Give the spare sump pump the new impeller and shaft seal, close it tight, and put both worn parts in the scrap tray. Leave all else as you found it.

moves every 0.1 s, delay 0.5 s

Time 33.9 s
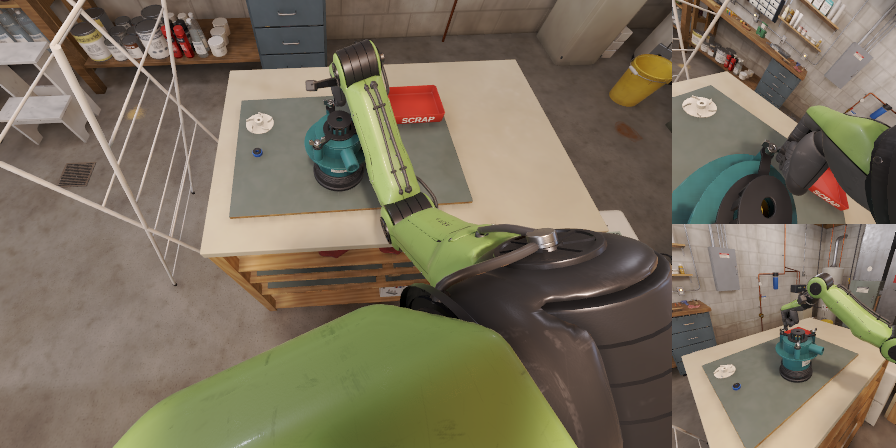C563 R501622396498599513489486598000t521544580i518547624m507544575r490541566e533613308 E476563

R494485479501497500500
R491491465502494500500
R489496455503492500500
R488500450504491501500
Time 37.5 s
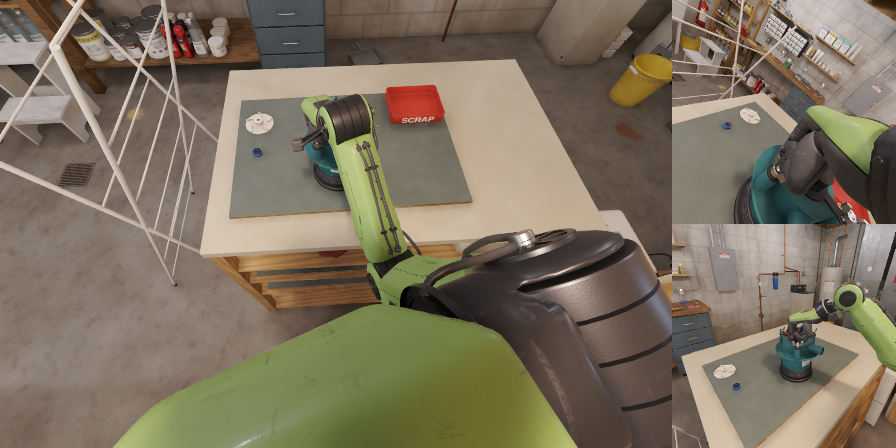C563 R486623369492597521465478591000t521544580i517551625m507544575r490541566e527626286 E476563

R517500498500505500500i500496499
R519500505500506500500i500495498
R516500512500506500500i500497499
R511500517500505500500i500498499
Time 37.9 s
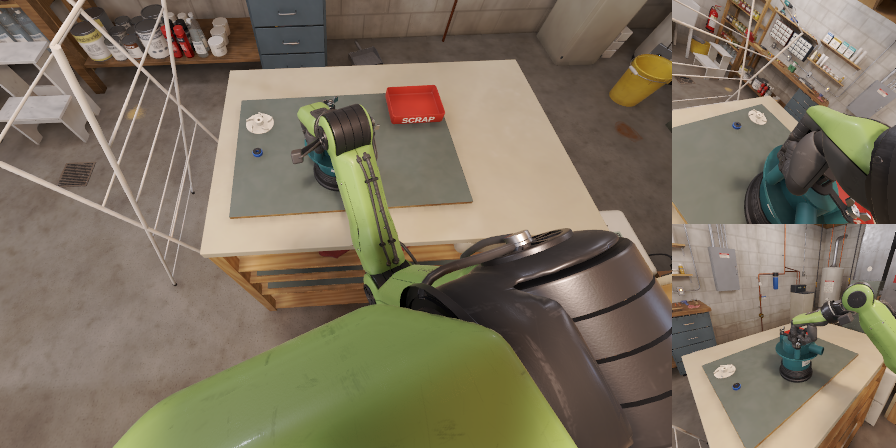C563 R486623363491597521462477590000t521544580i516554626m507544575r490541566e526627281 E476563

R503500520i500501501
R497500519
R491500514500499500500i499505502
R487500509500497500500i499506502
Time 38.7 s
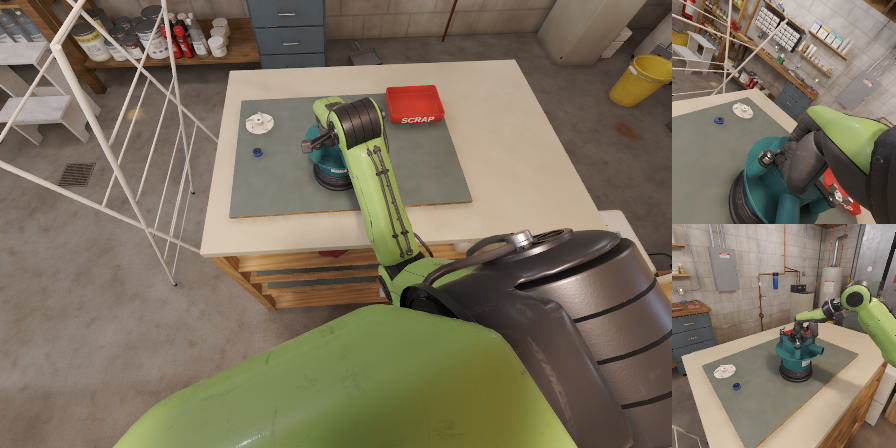C563 R493623369493597521471477593000t521544580i518543623m507544575r490541566e533626285 E476563

R497500483i499502500
R503500483
R509499486500501500500i500497499
R513499491500503500500i501493498
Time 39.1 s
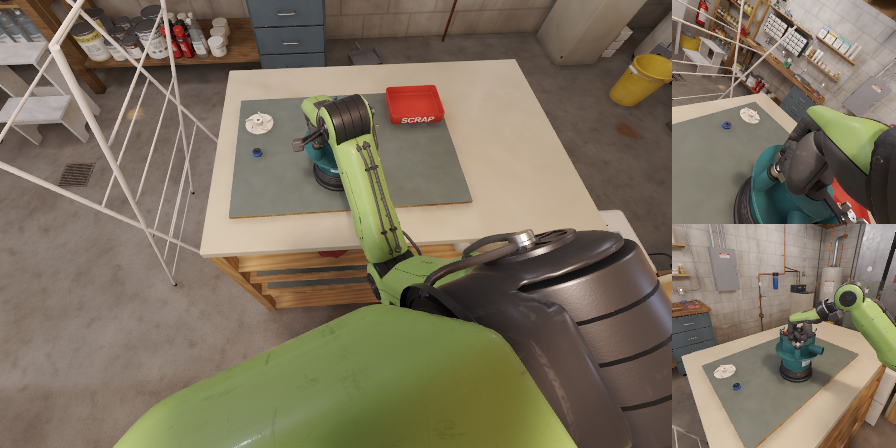C563 R486623369492597521465478591000t521544580i517550625m507544575r490541566e527626286 E476563

R517500498500505500500i501492498
R519500505500506500500i501492498
R520500511500506499500i500494498
R514500514500504500500i500495498
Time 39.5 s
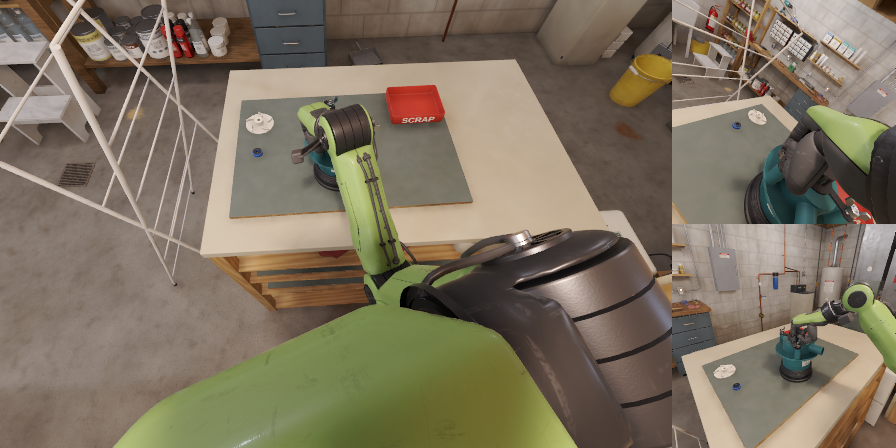C563 R486623363491597521462477590000t521544580i516557627m507544575r490541566e526627281 E476563

R506500510i500497499
R499500504500501500500
hold
Ri499502500
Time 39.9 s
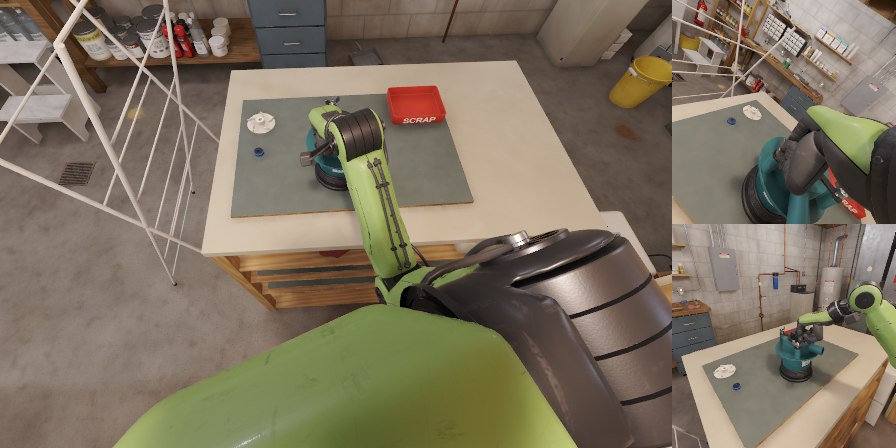C563 R492623362492597521468477592000t521544580i518547624m507544575r490541566e532628281 E476563

Ri499503501
Ri499503501
R500500504
R500500509500501500500
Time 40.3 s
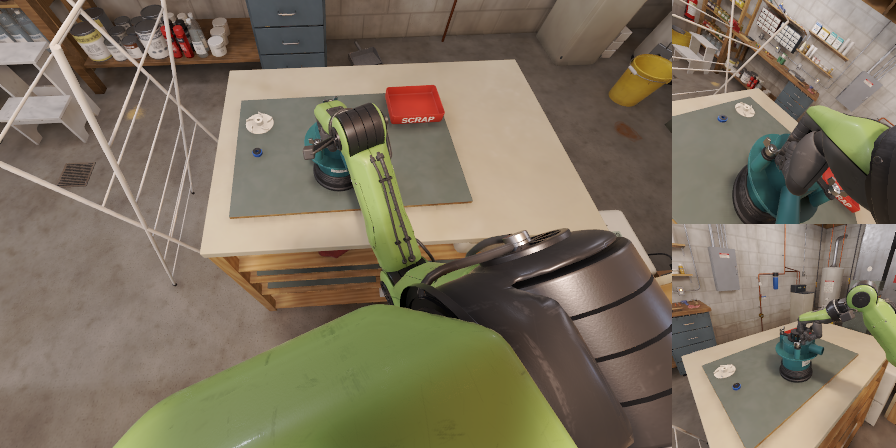C563 R494623365493597521471477593000t521544580i518542622m507544575r490541566e534627283 E476563

R498500513
R494501514500500500500
R489501511500498500500
R485501506500496500500
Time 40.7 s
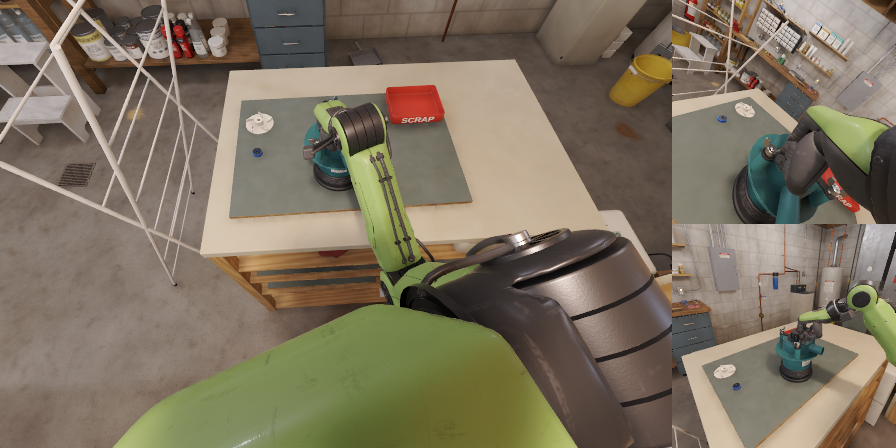C563 R494623365493597522471477593000t521544580i518542622m507544575r490541566e533627283 E476563

R483500499500495500500
R483500493500495500500
R487500488500495500500
R492500484500496500500
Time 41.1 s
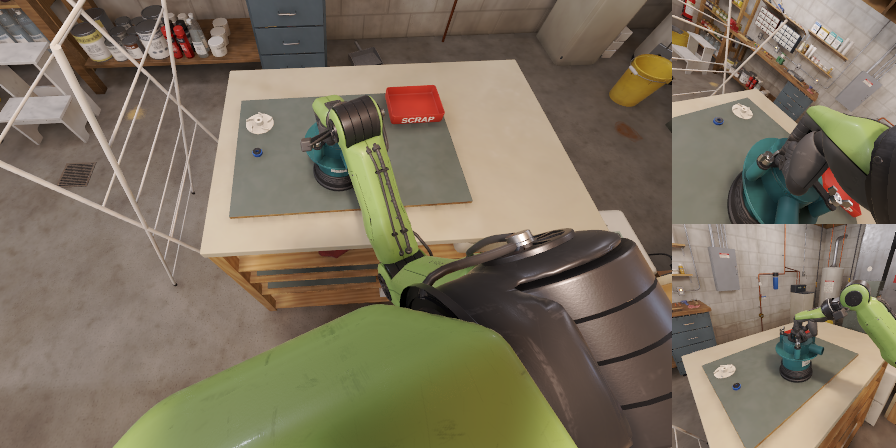C563 R492623370493597522471477593000t521544580i518541622m507544575r490541566e532626286 E476563

R498500482
R504500482
R510500486499501500500i501494498
R515500492499504500500i501493497
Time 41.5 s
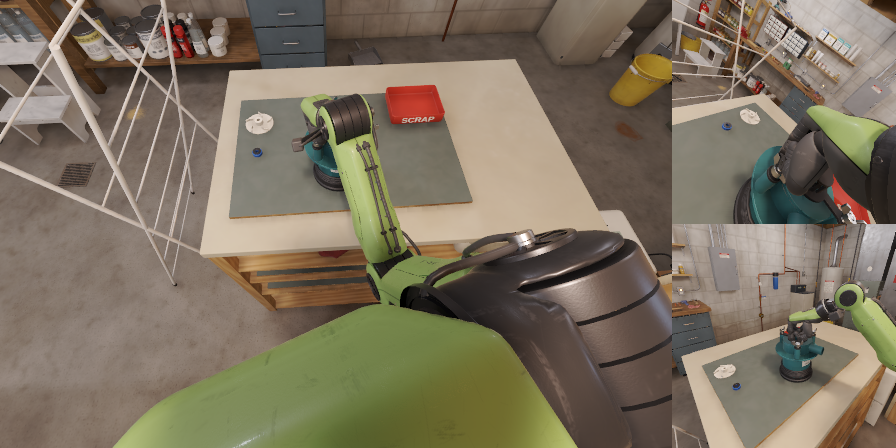C563 R486623369491597521465477591000t521544580i518546624m507544575r490541566e527626286 E476563

R517500499500505500500i501491497
R516500506500505500500i501493497
R513499512500505500500
R508499517500504500500i500500499
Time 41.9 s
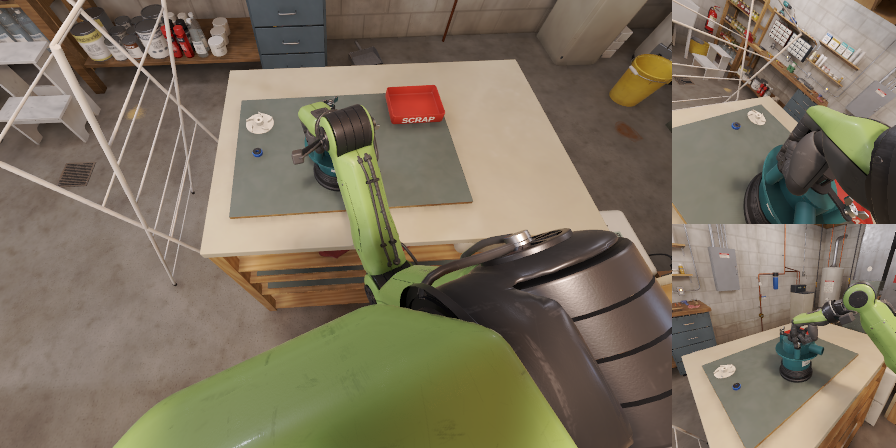C563 R487622362491597521463477590000t521544580i517549625m507544575r490541566e526627281 E476563

R502500518i499502500
R496500517i499503501
R491500513500499500500i499504501
R486500508500497500500i499505501
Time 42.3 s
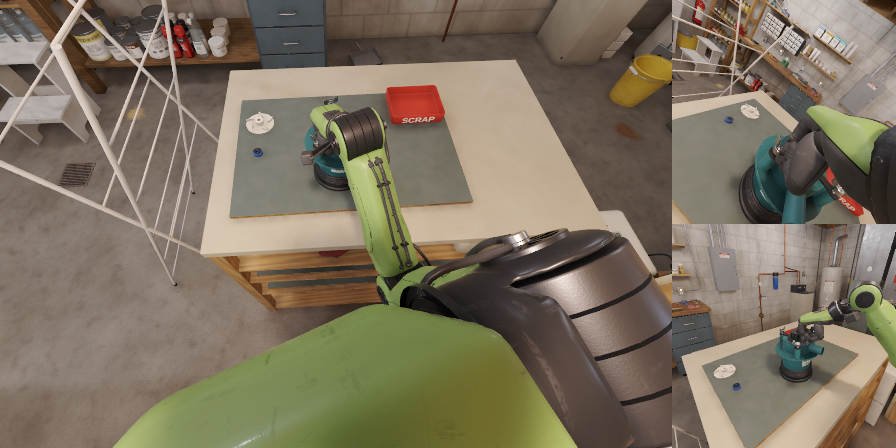C563 R493623363492597521469477592000t521543581i518542622m507544575r490541566e532628281 E476563

R483500501500495500500i499505501
R483499494500495500500i499505502
R485500489500495500500i499505501
R489500485500495500500i499502500
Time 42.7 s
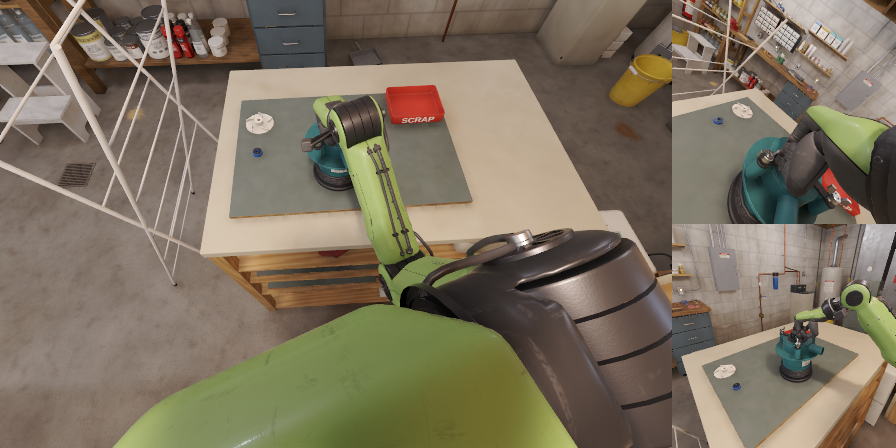C563 R493622370493597522471477593000t521542581i518542622m507544575r490541566e533626286 E476563

R496500483i500501500
R503500482i499502500
R509500485500501500500
R514499490500503500500
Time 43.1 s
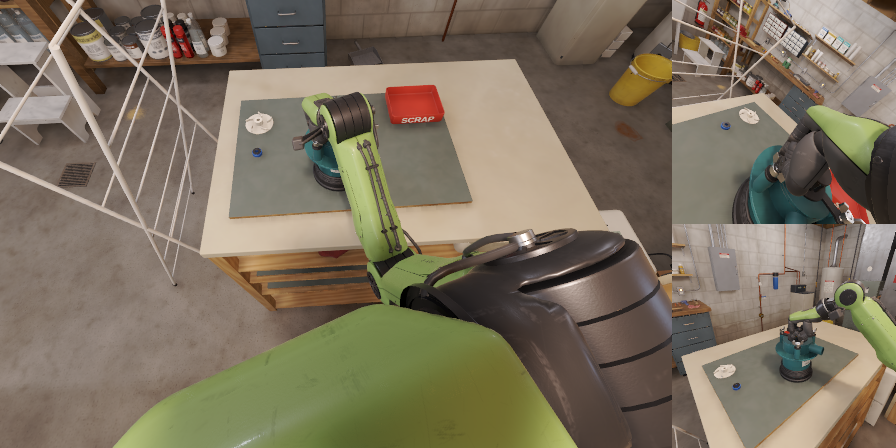C563 R487622369492597521465478591000t521543581i517547624m507544575r490541566e527625286 E476563

R516500496500505500500
R516500503500505500500
R514500510500505500500
R511499516500505500500i499502501
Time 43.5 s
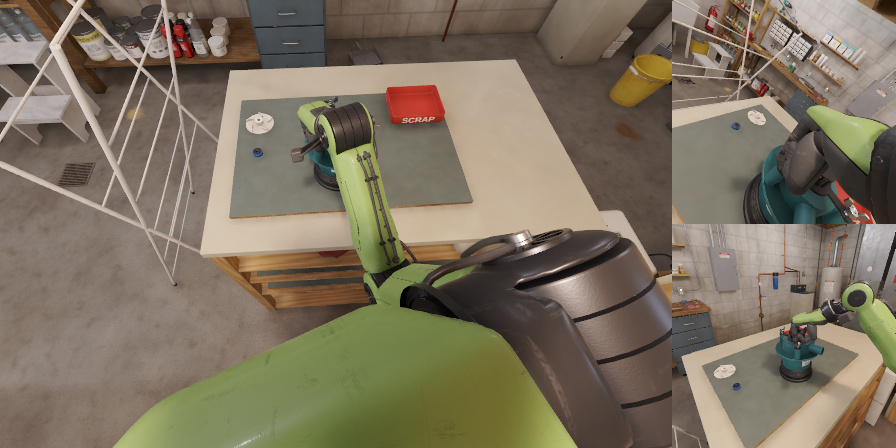C563 R486622363491597521462477590000t521544581i517548624m507544575r490541566e526627282 E476563

R505500519
R498500518
R492500514i499503501
R488499508500497500500i500501500
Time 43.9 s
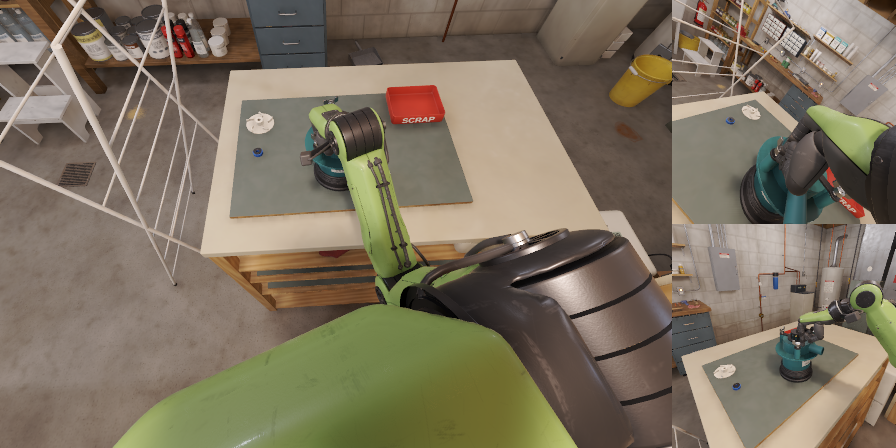C563 R492622362492597521468477592000t521544581i518546624m507544575r490541566e531628281 E476563

R485500502500496500500
R484500496500495500500i500499500
R486499491500495500500i500498500
R489499487500495500500i500499500
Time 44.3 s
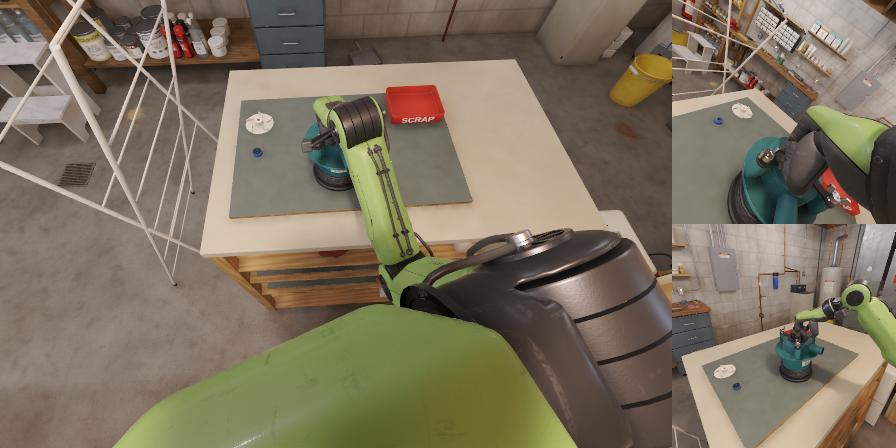C563 R493622369493597522471477593000t521544580i517548625m507544575r490541566e533626285 E476563

R495500484500496500500
R501500483
R507500485500500500500
R512500490500502500500
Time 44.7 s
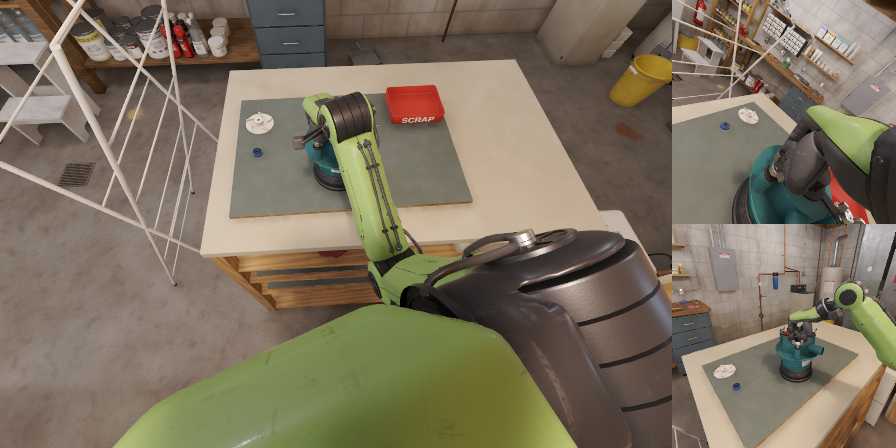C563 R487622369492597521466478591000t521544580i517548625m507544575r490541566e528625287 E476563

R515501496500504500500
R516500502499506500500
R514500507499506500500
R510500512500504500500
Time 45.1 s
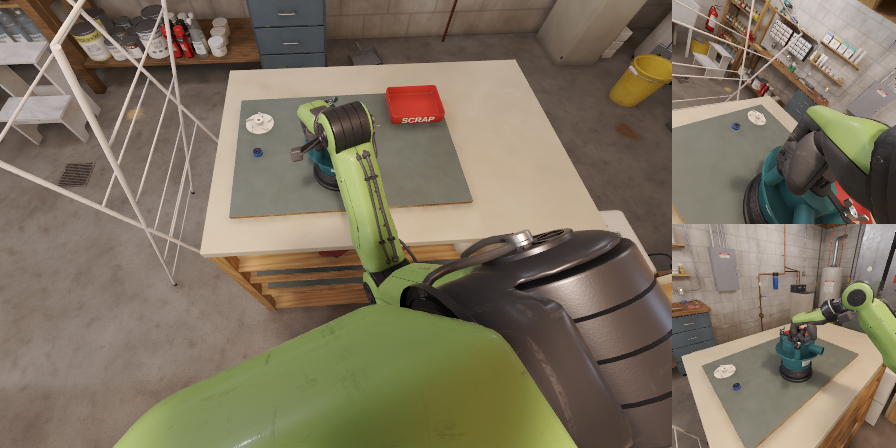C563 R486622363491597521462477590000t521544580i517547624m507544575r490541566e526627282 E476563

R505500511500503500500
hold
hold
R501500500
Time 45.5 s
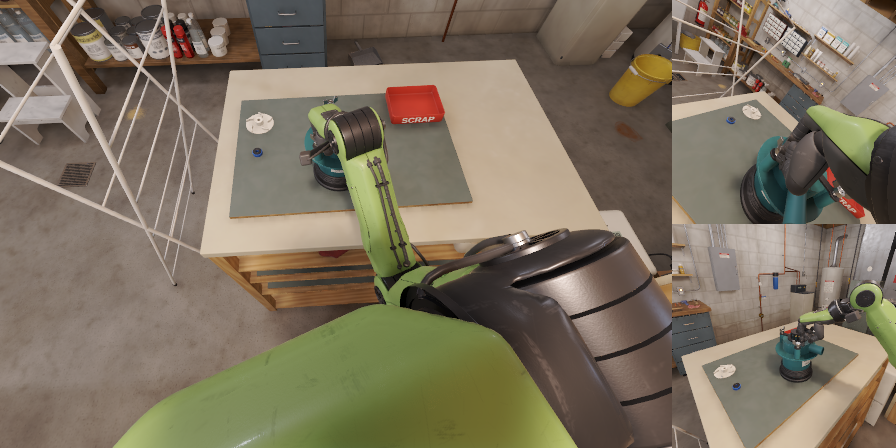C563 R492622362492598521468478592000t521544580i517547624m507544575r490541566e531628281 E476563

R501500500
R500499498
R500497495500499500500
R499493494
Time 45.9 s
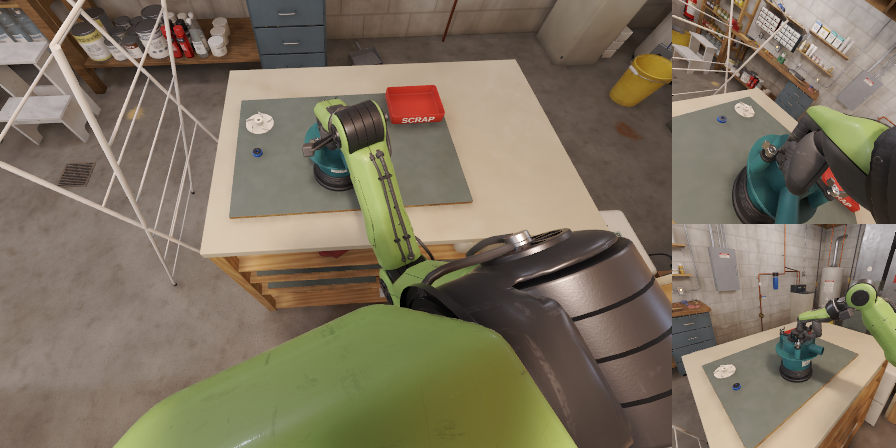C563 R494622365493598521471478593000t521544580i517547624m507544575r490541566e533627284 E476563

R499486495
R496483500498499499500
R492485504494499498500
R489490508490499497500
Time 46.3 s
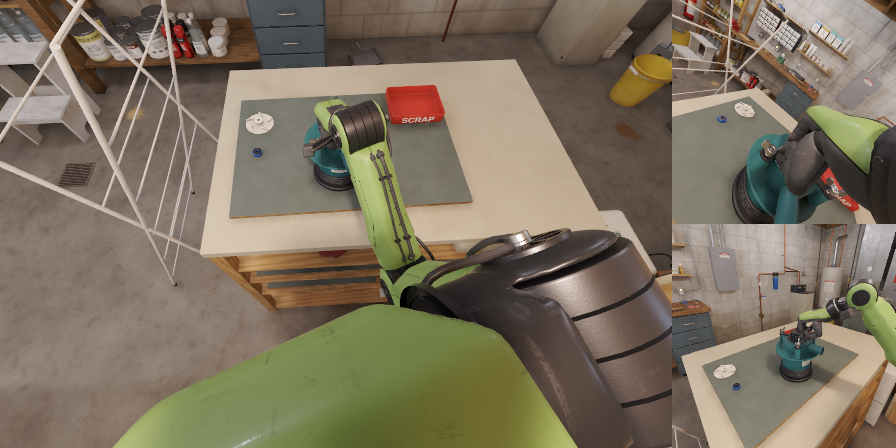C563 R494622365493598521471478593000t521544580i517547624m507544575r490541566e533627284 E476563

R487493510487498496500
R489496508489498496500
R494498503494499498500
hold
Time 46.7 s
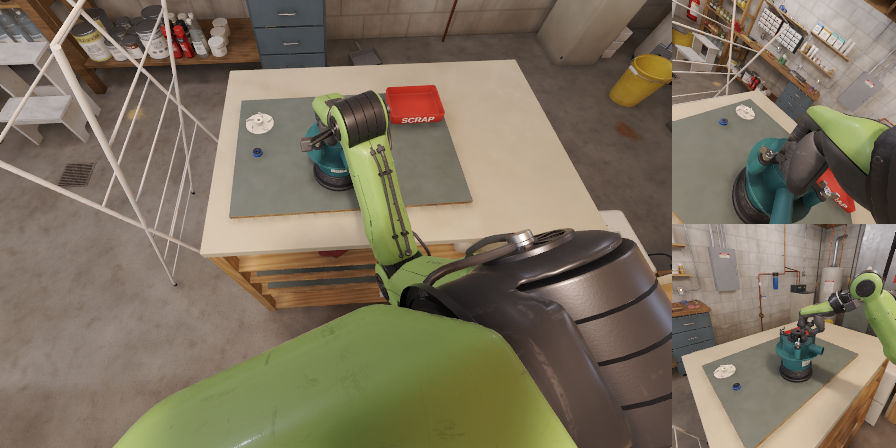C563 R493616364494598519470480593000t521544580i517547624m507544575r490541566e531626286 E476563

hold
hold
hold
Ri500501500
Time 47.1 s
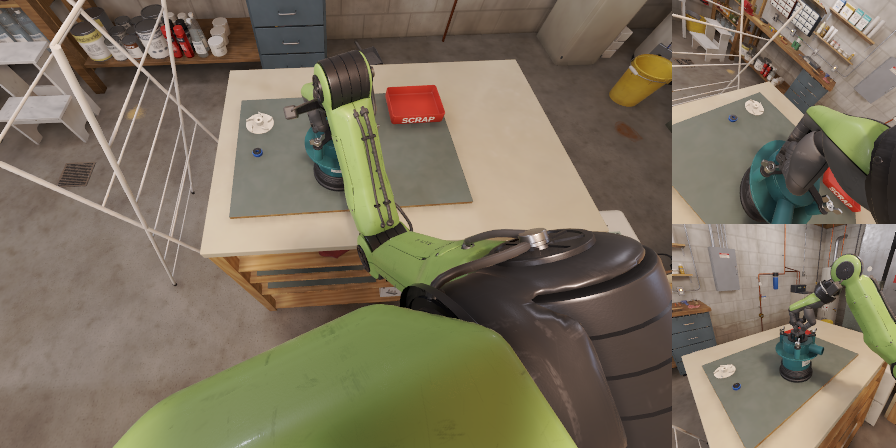C563 R489614366499600503467496594000t521544580i517547624m507544575r490541566e523619297 E476563

Rt500501508i499509503m499500504
Rt498492529i498527505m499503520
Rt495468542i500545503m498523541
Rt495449532i505543499m500554543
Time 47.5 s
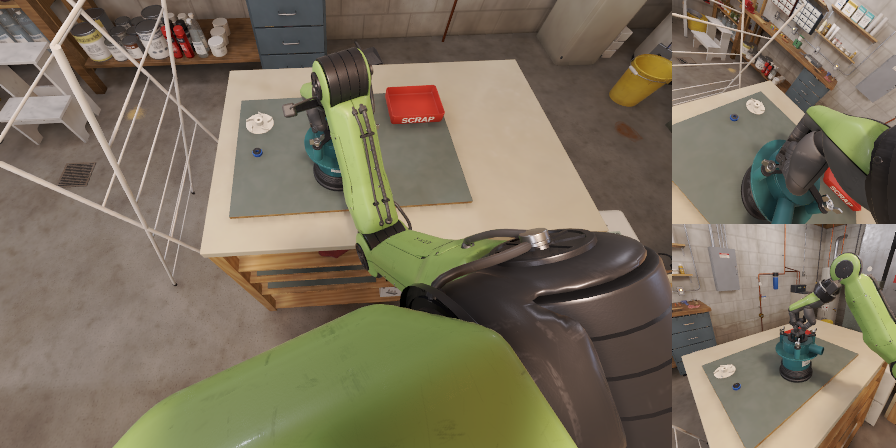C563 R489614366498600503467497594000t521544580i517547624m507544575r490541566e522619298 E476563

Rt497456514i505531496m501551527
Ri506516496m502533507
Rt500490498i504510497m501516500
Rm500509500
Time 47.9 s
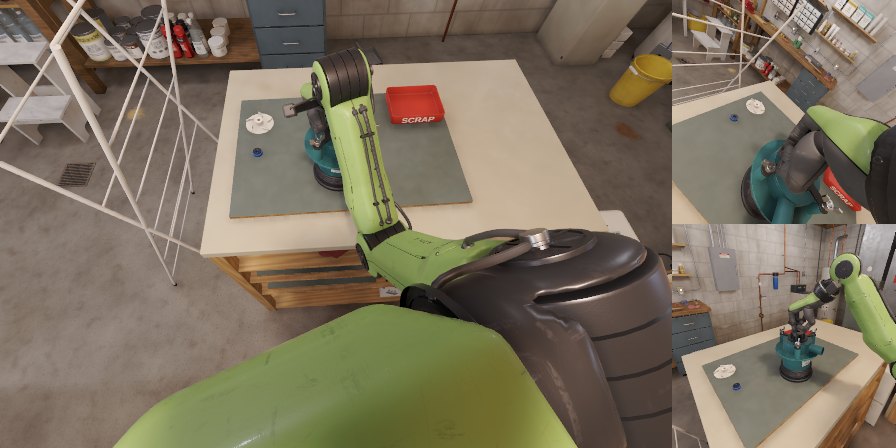C563 R489614366498600503467497594000t520541601i516564628m506544589r490541566e522619298 E476563

Rt500497499
Rt500506501i500498500m500496500
R500502500t500512501i500489500m500489499
R500503500t500515501m500489500
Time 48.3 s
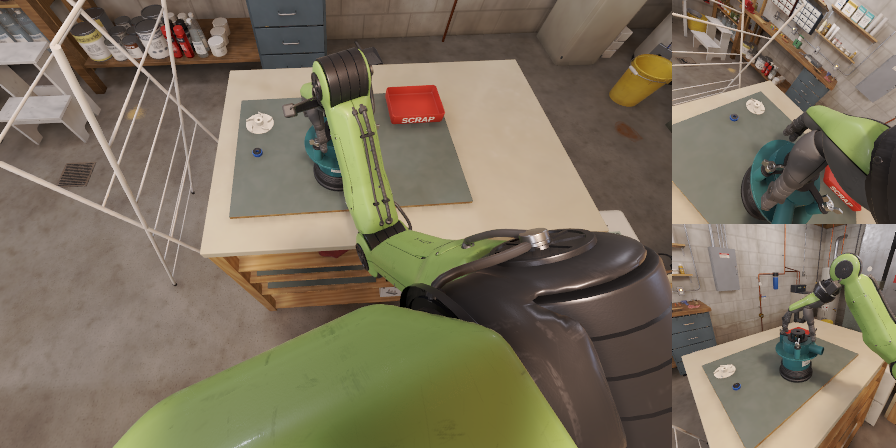C563 R489614366499600503467497594093t515492624i522601626m506599625r490541566e522619298 E476563

R500503500t500512500i500493499m500488500
Rt500511500i500491499m500488500
Rt500512500i500488500m500488500
Rt500512500i500489500m500488500
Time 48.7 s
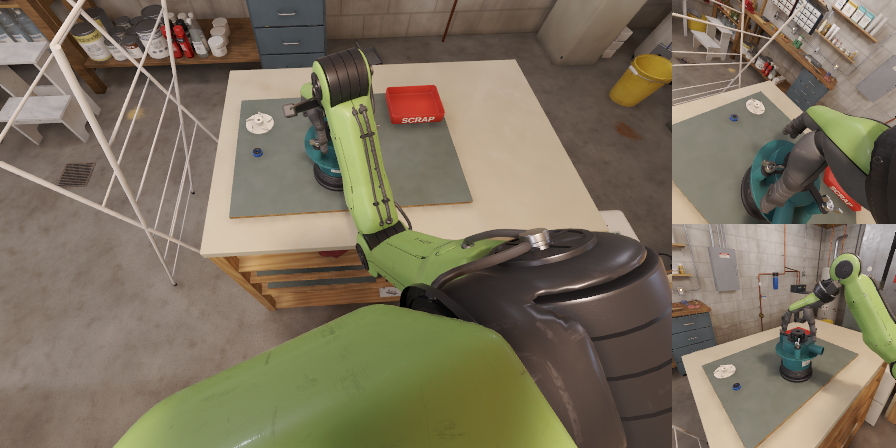C563 R489614366499600503467497594094t515492624i523600626m506603626r490541566e522619298 E476563

Rt499500500i500499500m500499500
Rt500511499i500494500m500494499r500500499
Rt500501500i500496500m500496500r501500500
Rt500503500i500495500
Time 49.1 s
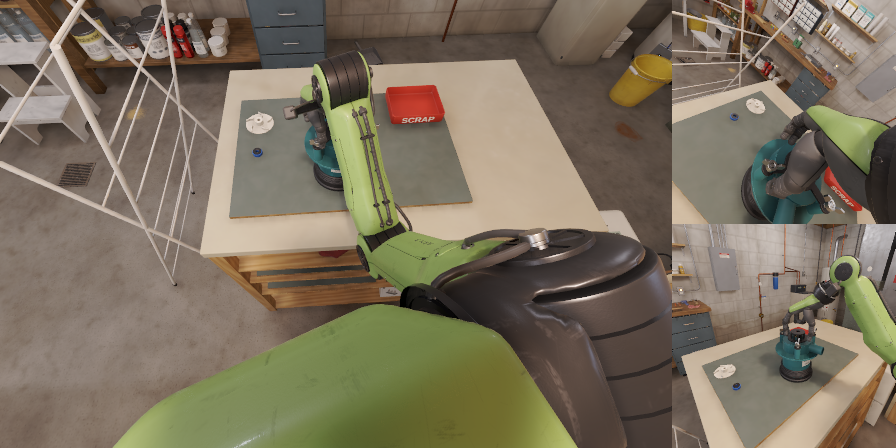C563 R489615366499600503467497594063t515509625i523587625m506586625r490541566e522619297 E476563

Rt500505499i500497500m500497500r500500499
R499504501t500502500r500499500
R499510501t500504500i500495500m500495500
R499514500500499500500t500503500i500495500r500500501
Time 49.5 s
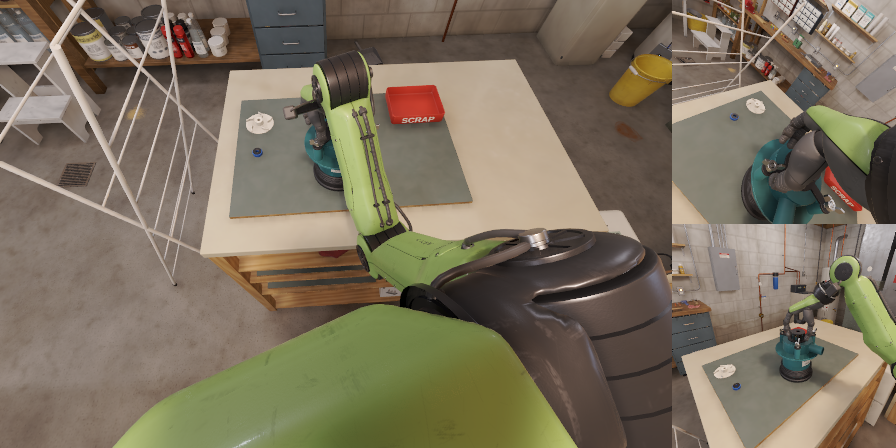C563 R489615366499600503467497594044t515519624i524578626m506578625r490541566e522619297 E476563

R499515500t500504500i500495500m500496500
R500513500t500504500i500495500m500495500
R500509500t500503500i500495500m500495500
R500505500t500504500i500494500m500495500
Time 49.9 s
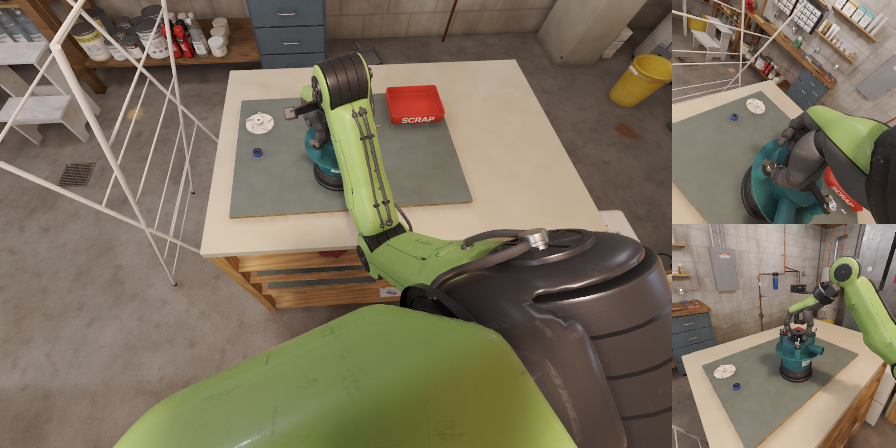C563 R489616366499600503467497594037t515522624i523574625m506574625r490540565e522620297 E476563

Rt500504500i500494500m501495500
Rt500504500i500494500m501495500
Rt500499500i500494500m500495500
Ri500494500m500495500
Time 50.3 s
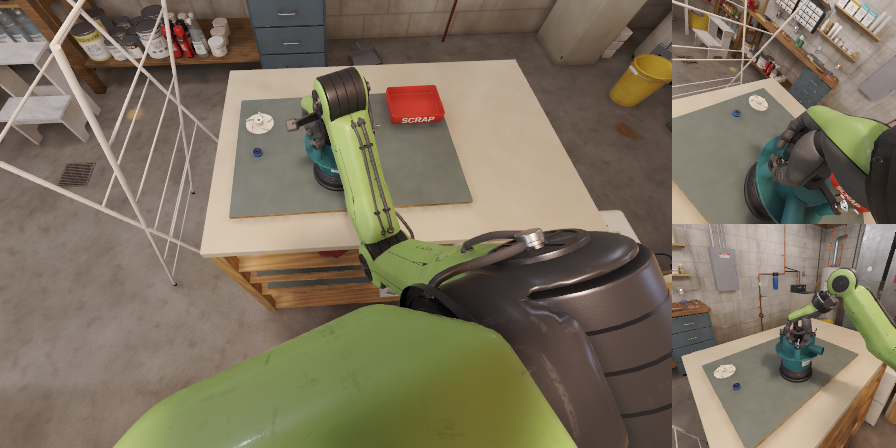C563 R488622366499600503466497594026t515527624i523567626m506568625r490540566e524622294 E476563

Ri500494500m500495500
Ri500494500m500495500
Ri500495499m500495500
Rt500505499m500498499
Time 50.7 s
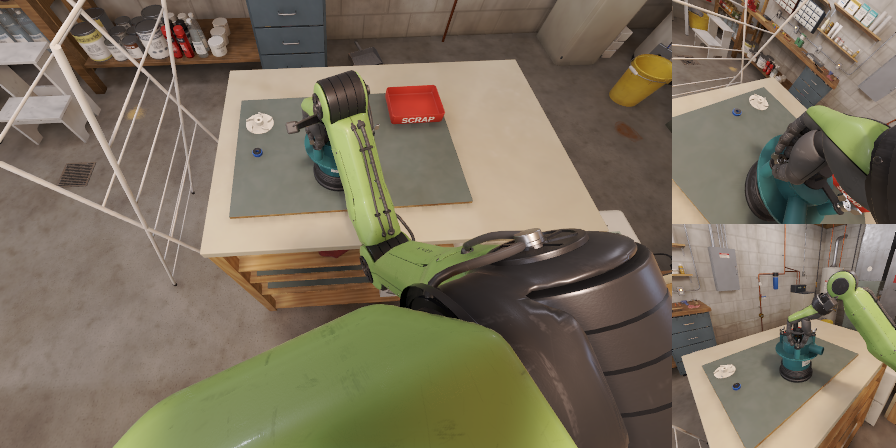C563 R488623366499600503466496594016t515530625i524560626m507561625r490540566e524622293 E476563

Rt501512497i498495497m499496497r500500498
Rt501518495i498493497m499493496r500500497
R501496499t502518495i498492497m499492496r500500497
R500490500i498491496r500500497
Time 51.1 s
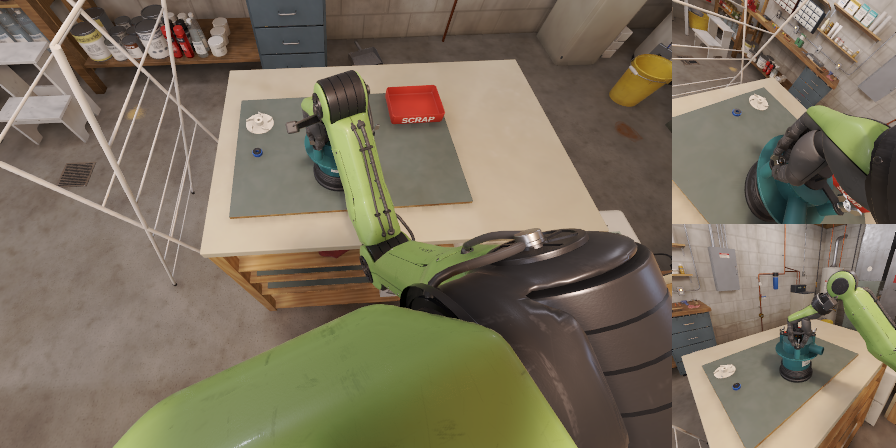C563 R488623366499600503466496594012t515528624i524554626m507556626r490540566e524622293 E476563

R500484500i497490496r500500497
R499481500m500492496r500500497
R489479500500496500500t502516495r500500497
R477481501500492500500
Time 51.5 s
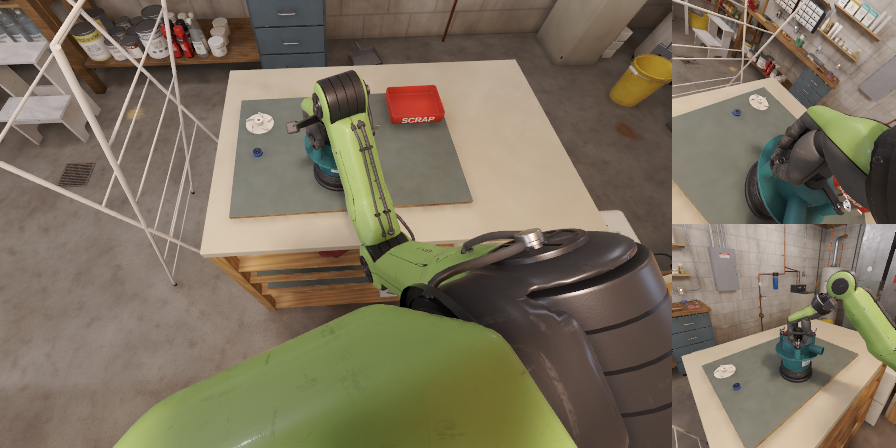C563 R488623366499600503466497594009t515530624i524553625m506556625r490540564e524622293 E476563

R464488501500488501500r500501497
R454497501499485501500
R453509501500484500500
R457521501500486500500r500501499
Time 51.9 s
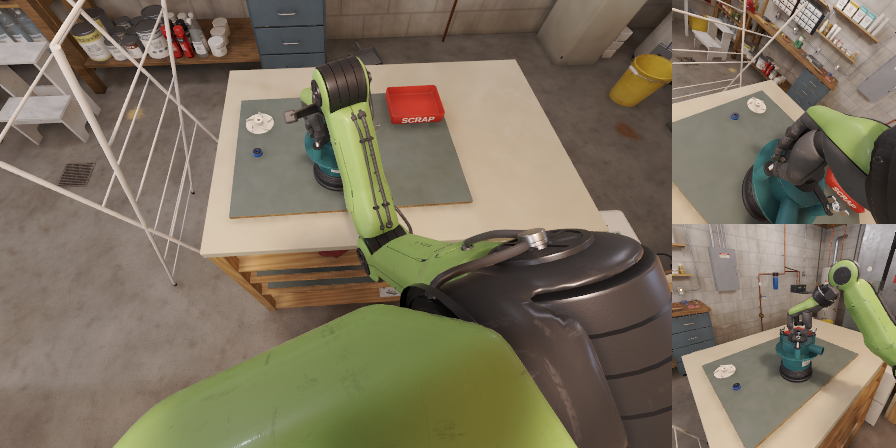C563 R488616366499600503466496594008t515531624i524553625m506555625r490540560e523620296 E476563

R469534500500491501500
R482544499500496501500
R492550499
R497551499501500500500
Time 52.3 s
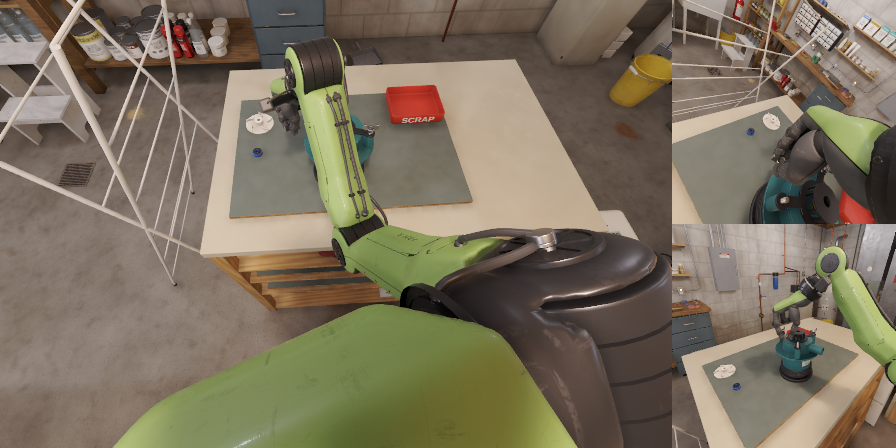C563 R472612367497600502449497586008t515531624i524553625m506555625r490541557e511615299 E476563

R500551499
R501551499501501500500
R500549500500502500500
R500547500
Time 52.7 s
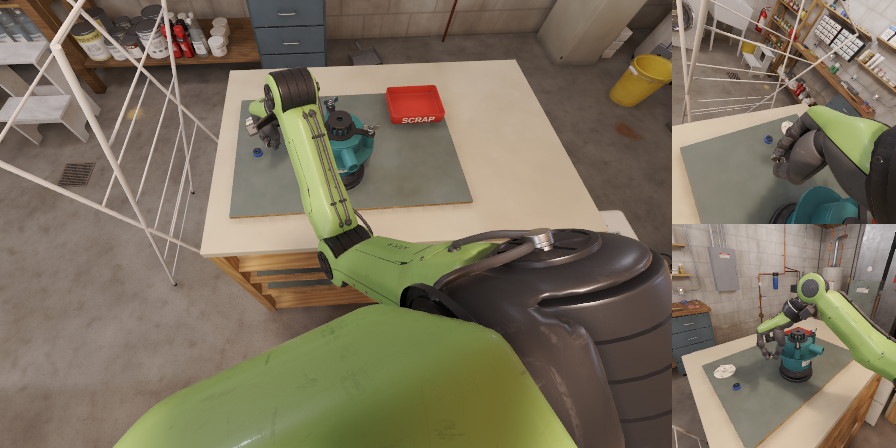C563 R461628367497600502440497580008t515531624i524553625m506555625r490542556e505616293 E476563

R501539500
R501531500501501500500
R500520500
R500513500
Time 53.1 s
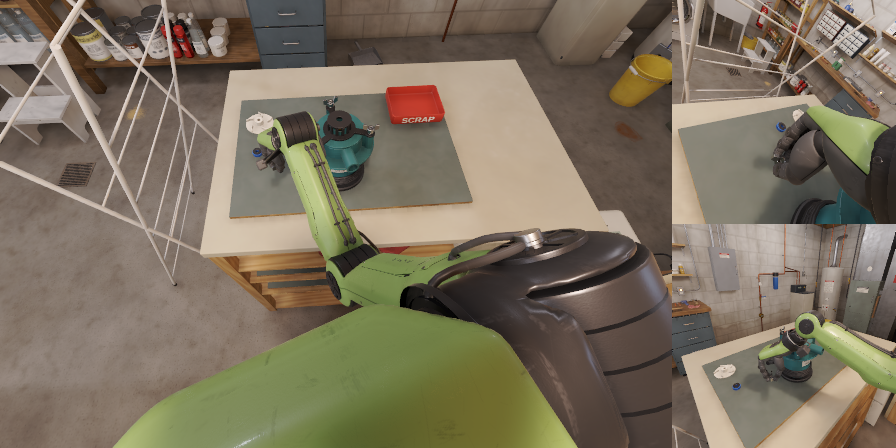C563 R461649367497600502440496580008t515531624i524553625m506555625r490542556e509621286 E476563

R500506500
R501503500
hold
hold
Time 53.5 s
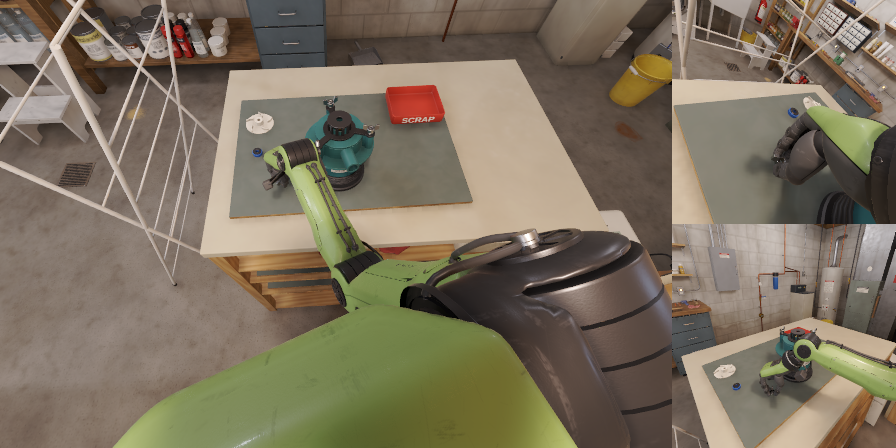C563 R461664367498600503442497581008t515531624i524553625m506555625r490542556e511623283 E476563

Rt501514496i498493497m499494497r500501500
Rt500505499i499497499m500498499
Rt500499500i500501500m500501500r500499500
R500502500t500498500i500502500m500502500r500499500
